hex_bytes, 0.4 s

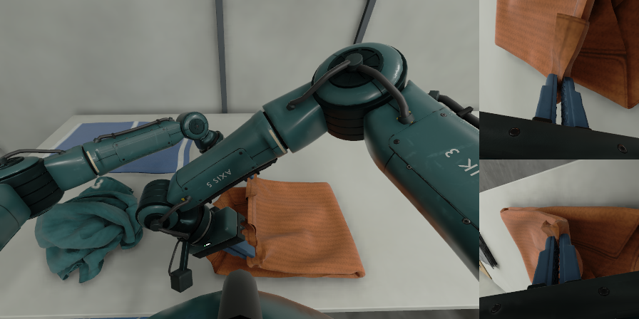R 15 424 189, 65 76 -1, -76 65 0, 4. L 22 423 402, 63 78 -1, -78 63 2, 7. Base. Head 0 42. Camera 1336, 0 67 74, 100 0 0

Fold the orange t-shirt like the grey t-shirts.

7FE9D88D9863814800FD68059CB8E986A800805EF0800800800800800
